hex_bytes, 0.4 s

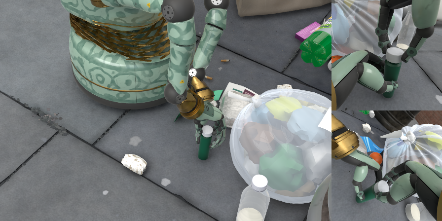R 123 1039 868, -1 100 5, 99 1 11, 23, tips 12 19 104, 17 56 106, 3 54 105. L 121 1099 872, -33 62 -71, -91 0 43, 25, tips 13 -20 104, 17 -58 105, 3 -58 105. Camera 1159, 1 74 67, 100 -1 0

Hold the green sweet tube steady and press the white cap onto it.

8077F883681D7BD804E2B7F676382D80586A8237FC82780A800800800800800800DE6800800800800800800800800800
